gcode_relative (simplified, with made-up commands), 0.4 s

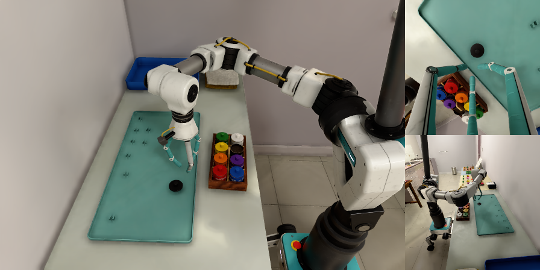R 552 -91 97, -1 -1 -100, 35 -94 1, 30, tips 0 -22 199, 19 11 200, -19 11 199. Base. Camera 482 488 753, 2 -74 -67, -100 -3 0

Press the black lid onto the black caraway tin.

G91 G1 X20.6 Y12.2 Z-36.3 A0.1 B-0.2 C-0.8 S29.8
